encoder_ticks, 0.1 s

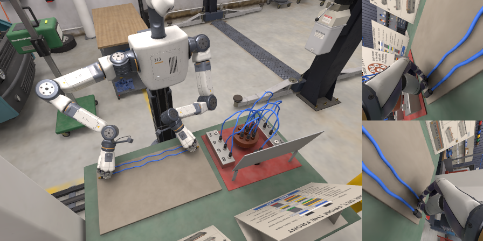R joints 77 84 -115 123 14 -67 66, 419 -472 27, -4 -50 -86, 100 -9 1, 1, tips 15 36 124, 16 60 126, 6 44 67, -9 40 59, -21 40 53. L joints 29 -2 -63 100 -23 -112 36, 462 -10 27, 5 50 -87, -100 9 0, 1, tips 15 -36 124, 16 -60 126, 7 -44 66, -10 -41 58, -21 -40 53. Torso joints 788. Base. Camera 1010 -290 902, -63 26 -73, 41 91 -4
2928,3008,739,3452,2205,1291,2796,1,15,36,124,16,60,126,6,44,67,-9,40,59,-21,40,53,2380,2030,1330,3180,1783,772,2454,1,15,-36,124,16,-60,126,7,-44,66,-10,-41,58,-21,-40,53,788,0,0,2048

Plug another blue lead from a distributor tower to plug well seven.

2935,3017,747,3464,2220,1286,2779,0,18,60,114,20,33,114,6,44,65,-10,41,57,-21,41,52,2384,2027,1334,3190,1786,758,2444,0,18,-60,114,20,-33,114,7,-44,63,-10,-41,57,-21,-41,52,788,0,0,2048
